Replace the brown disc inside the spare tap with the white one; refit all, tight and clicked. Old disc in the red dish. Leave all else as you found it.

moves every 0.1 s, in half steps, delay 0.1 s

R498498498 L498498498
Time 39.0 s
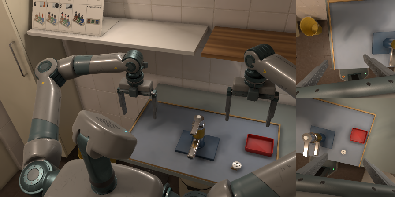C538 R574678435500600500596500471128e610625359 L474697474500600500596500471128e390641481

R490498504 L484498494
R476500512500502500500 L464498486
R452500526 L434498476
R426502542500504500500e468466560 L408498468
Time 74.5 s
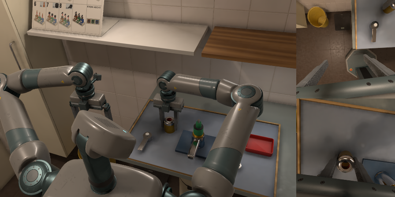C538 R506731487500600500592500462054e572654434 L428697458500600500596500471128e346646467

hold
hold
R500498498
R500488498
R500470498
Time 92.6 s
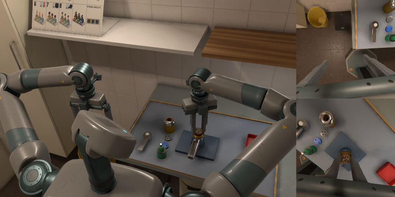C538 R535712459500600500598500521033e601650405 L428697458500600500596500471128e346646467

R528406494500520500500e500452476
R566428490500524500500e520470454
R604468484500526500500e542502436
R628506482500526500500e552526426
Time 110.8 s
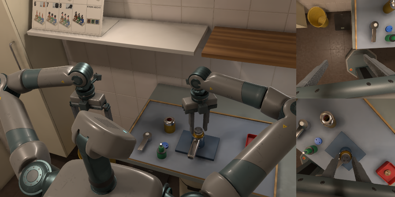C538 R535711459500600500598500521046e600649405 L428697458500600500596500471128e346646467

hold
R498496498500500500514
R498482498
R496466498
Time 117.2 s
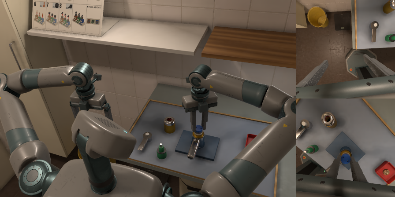C538 R535709459500600500598500522033e600647405 L428697458500600500596500471128e346646467

hold
hold
R498490498500504500522
R494474496500510500500
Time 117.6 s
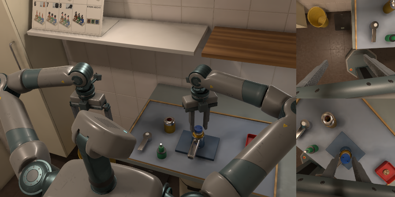C538 R535709459500600500598500522061e600647405 L428697458500600500596500471128e346646467

R474460490500520500500
R444452482500530500500e470456518
R412464474500536500500
R390486468500540500500
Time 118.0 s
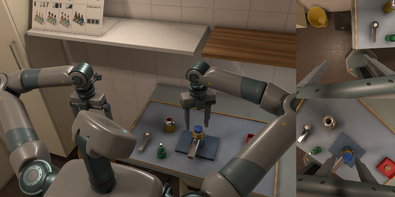C538 R530703457500600500600500510068e596641407 L428697458500600500596500471128e346646467

R378512466500540500500
R376530464500542500500e432476562
R384540466500542502500e426480562
R396542468500542502500
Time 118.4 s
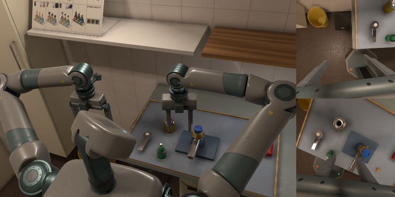C538 R512704453501600500599499489068e588637414 L428697458500600500596500471128e346646467

R416542474500538502500
R438536480500530502500
R462528486500522502500
hold
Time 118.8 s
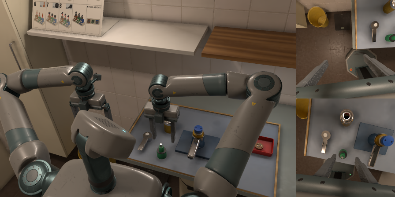C538 R496712448501600500594499466068e576635424 L428697458500600500596500471128e346646467

hold
hold
hold
R500512498
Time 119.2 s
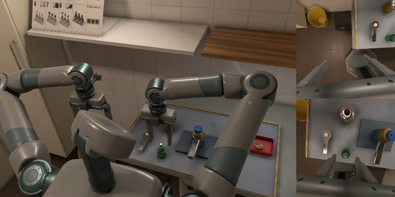C538 R495713448500600500593500462068e575635424 L428697458500600500596500471128e346646467

R500530498
R500556498
R502572500e500542518
R502578498e500544518
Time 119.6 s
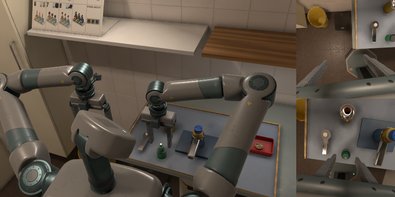C538 R494717448500600500593500462068e576638426 L428697458500600500596500471128e346646467

R502572498e500542516
R500556498e500536514
R500540498e502528510
R500522498
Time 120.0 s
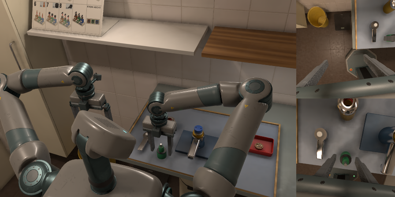C538 R495731448500600500593500462068e575645429 L428697458500600500596500471128e346646467

hold
hold
hold
R500498498500500500460
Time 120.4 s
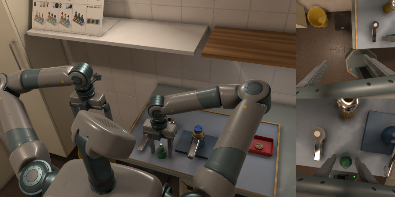C538 R495733448500600500593500462068e575646429 L428697458500600500596500471128e346646467

R502498498500500500460
R502498498500500500460
R502498498500500500490
R500496498500500500490
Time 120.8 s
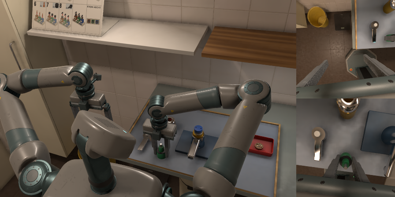C538 R495733448500600500593500462041e575646429 L428697458500600500596500471128e346646467

R502482498500504500490
R504464498500508500500
R516434502500512500500
R530412504500514500500
R552398512500514500500e542448446
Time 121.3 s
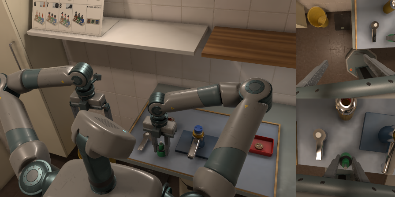C538 R496726448500600500591500458041e577642426 L428697458500600500596500471128e346646467

R570398516500514500500e550454438
R588406522500514500500e558466432
R602418524500514500500e560480432
R612434528500514500500e560492432
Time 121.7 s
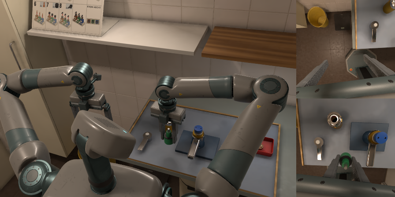C538 R505711451500600500588500452041e583636418 L428697458500600500596500471128e346646467

R616448530500514500500e558500436
R610466528500514498500
R600480524500514498500
R576500518500514498500
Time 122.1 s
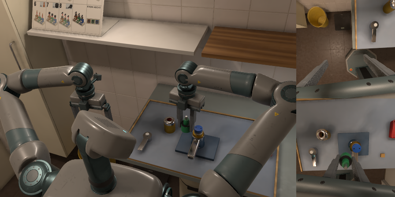C538 R526701457499600500583501444041e595635405 L428697458500600500596500471128e346646467

R552512512502512498500
R528512506502508498500
R512506502
hold
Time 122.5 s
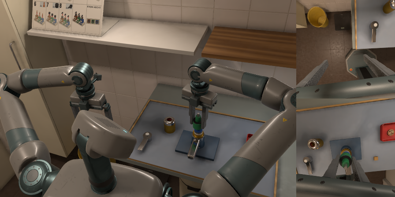C538 R535703459500600500579500439041e598638402 L428697458500600500596500471128e346646467

hold
R500504498
R498510498500498500500
R498514498500486500500
R498518498500470500500
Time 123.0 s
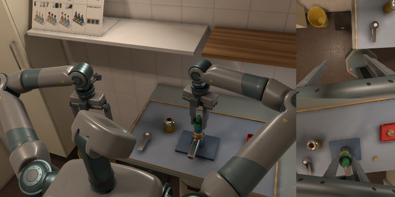C538 R535704459500600500579500439041e598638402 L428697458500600500596500471128e346646467

R500522498500458500500
R500524498500456500500e504520506
R500526498500468500500
R500524498
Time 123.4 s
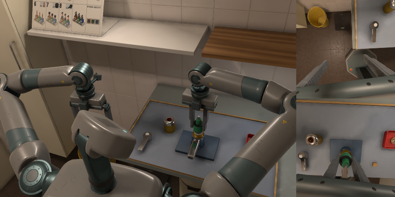C538 R535708459500600500591500458041e599642403 L428697458500600500596500471128e346646467

R500520498
R500514498
R500508498
hold
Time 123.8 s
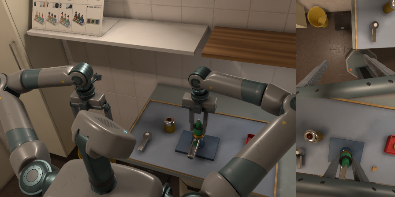C538 R535711459500600500593500462041e599643404 L428697458500600500596500471128e346646467

hold
R500502498500500500513
hold
hold
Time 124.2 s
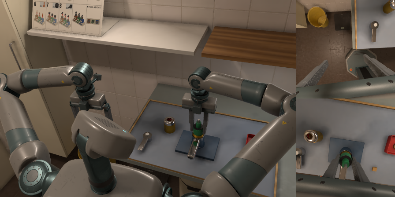C538 R535712459500600500593500462054e600644404 L428697458500600500596500471128e346646467

hold
R500488496500500500526
R500472496
R500446498
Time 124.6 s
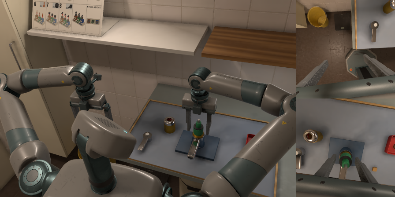C538 R535712459500600500593500462080e599644404 L428697458500600500596500471128e346646467

R500418498
R490400506e478450500
R476400520e464446516
R452426542e444454542
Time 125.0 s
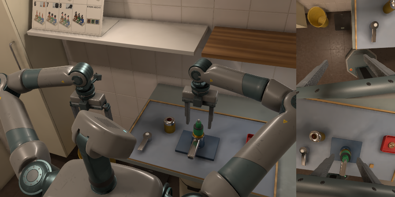C538 R535698460500600500593500462080e597636403 L428697458500600500596500471128e346646467

R430468564e430474568
R416508578
R410534584
R412552582
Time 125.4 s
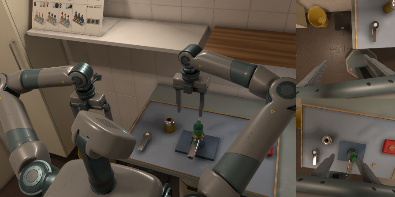C538 R523693470500600499593500463080e584633416 L428697458500600500596500471128e346646467

R418564576
R428574566
R444580552e448542556
R462576536e466536538
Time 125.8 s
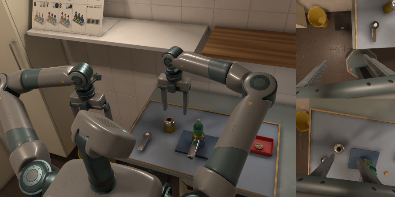C538 R511702482500600499593499462080e574637426 L428697458500600500596500471128e346646467

R480564518e482532524
R490544508
hold
hold
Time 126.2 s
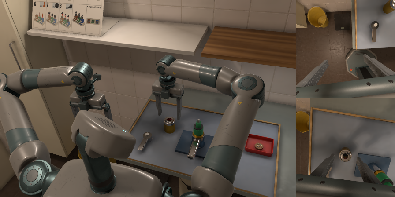C538 R506714487500600499593500462080e570643431 L428697458500600500596500471128e346646467

hold
hold
R502518496
R502538496
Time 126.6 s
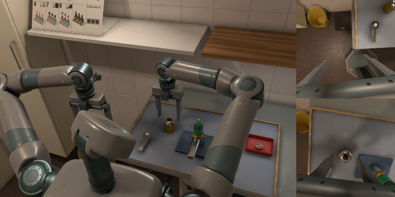C538 R505715487500600500593500463080e570643431 L428697458500600500596500471128e346646467

R502566496
R502576498
R502570498
R500554498
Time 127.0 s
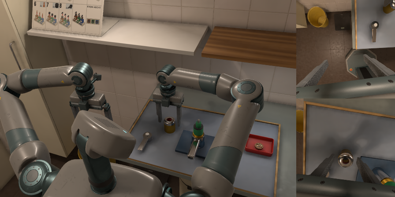C538 R506727487500600500593500463080e571650433 L428697458500600500596500471128e346646467

R500530498
hold
hold
hold
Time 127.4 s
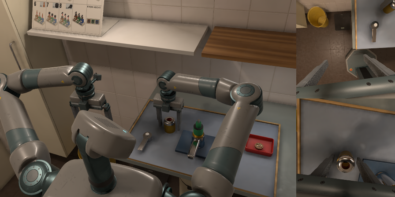C538 R506731487500600500593500462080e571652434 L428697458500600500596500471128e346646467

R502498498502502500460
R502498498502502500460
R502498498500500500460
R500498498500500500460
R500496498500500500490
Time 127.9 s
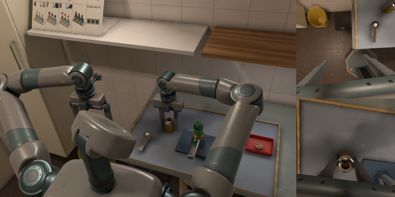C538 R506731487500600500592500462053e571652434 L428697458500600500596500471128e346646467

R500482498500500500490
R502464496500498500490
R506432492500488500500e502462488
R512408486500476500500
